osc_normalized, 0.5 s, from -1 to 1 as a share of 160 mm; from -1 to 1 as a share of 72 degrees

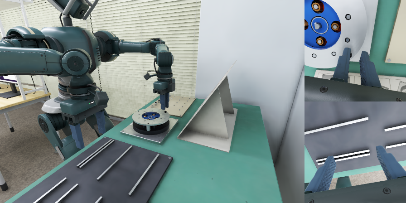R 433 -303 113, -1 1 -100, 1 -100 -1, 71. L 501 64 80, 0 0 -100, 15 99 0, 18. Base. Camera 780 -574 363, -44 82 -35, 89 46 -3

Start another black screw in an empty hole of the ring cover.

[0.000, 0.000, 0.000, 0.000, 0.000, 0.000, -0.28, -0.193, 0.246, 0.023, 0.000, -0.004, 0.755, 0.62, 0.000, 0.000, 0.000]
